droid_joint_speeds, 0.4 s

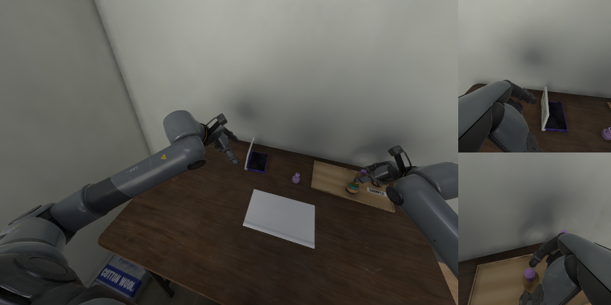R joints 24 48 -24 104 35 -63 84, 670 -239 86, 24 55 -80, 84 -53 -11, 27, tips 17 17 124, 26 76 125, 6 44 75, -13 40 66. L joints 15 56 -18 131 39 -69 89, 567 177 154, 19 -59 -79, -91 -40 8, 65, tips 17 9 123, 29 -101 125, 6 -44 75, -13 -40 67. Torso joints 540. Base. Head 21 41. Camera 129 30 552, 70 26 -66, 35 -94 0

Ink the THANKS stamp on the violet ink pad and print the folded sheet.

[0.00, 0.00, 0.00, 0.00, 0.00, 0.00, 0.00, 0.82, 0.000, 0.015, 0.000, -0.003, -0.016, 0.000, 0.000, 0.000, 0.000, 0.000, 0.000, 0.000, 0.00, 0.00, 0.00, 0.00, 0.00, 0.00, 0.00, 0.32, 0.000, 0.000, 0.000, 0.000, 0.000, 0.000, 0.000, 0.000, 0.000, 0.000, 0.000, 0.000, 0.000, 0.000, 0.000, 0.000, 0.00, 0.00]
